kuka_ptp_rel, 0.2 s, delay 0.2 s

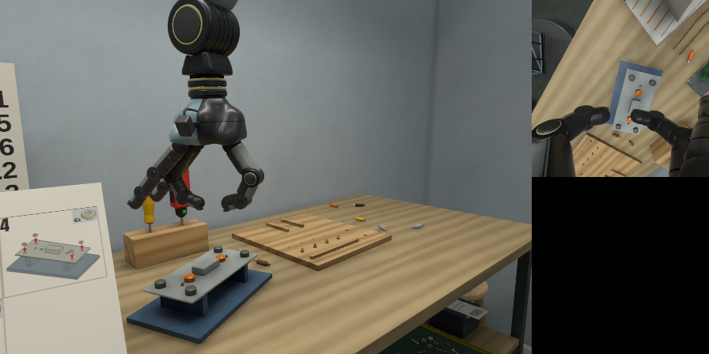R joints -5 53 -2 113 6 15 -12, 641 27 196, 0 0 -100, 99 17 0, 30, tips 0 -28 158, 30 124 157, 0 26 160, -30 122 159. Torso joints 800. Camera 296 537 349, 43 -89 -17, -90 -43 -2

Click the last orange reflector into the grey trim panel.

END
